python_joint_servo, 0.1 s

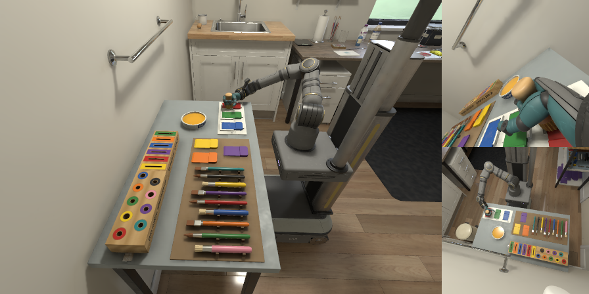R joints 106 60 68 110 34 54 -25, 426 -131 52, 13 99 -7, 98 -14 -14, 6, tips 13 5 105, 15 27 67, 4 21 60. Torso joints 328. Base. Camera 444 789 577, 1 -75 -66, -100 -2 1
arm.servo_j([1.858, 1.054, 1.188, 1.923, 0.599, 0.949, -0.438])
arm.gripper.move(0.006)
arm.move_thumb(0.013, 0.005, 0.105)
arm.move_index(0.015, 0.027, 0.067)
arm.move_middle(0.004, 0.021, 0.060)
torso.move(0.328)
base.move(0.000, 0.000, 0.000)

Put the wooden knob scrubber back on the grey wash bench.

arm.servo_j([1.829, 1.071, 1.146, 1.815, 0.573, 1.030, -0.406])
arm.move_index(0.015, 0.027, 0.066)
arm.move_middle(0.005, 0.022, 0.060)
